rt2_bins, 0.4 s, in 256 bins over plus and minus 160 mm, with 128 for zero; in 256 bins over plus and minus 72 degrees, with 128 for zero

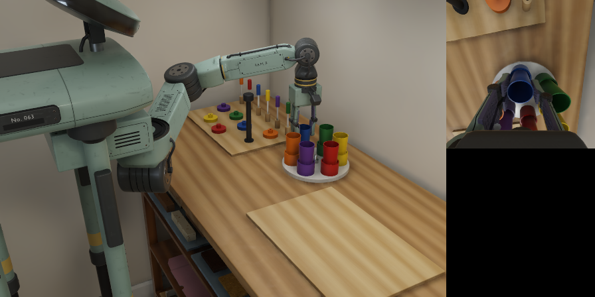R 762 132 93, 1 0 -100, 99 -17 0, 40. Base. Camera -38 -1025 747, 37 81 -45, 90 -43 -3

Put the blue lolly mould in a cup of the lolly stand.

0 128 128 128 128 128 128 144 128 128 128
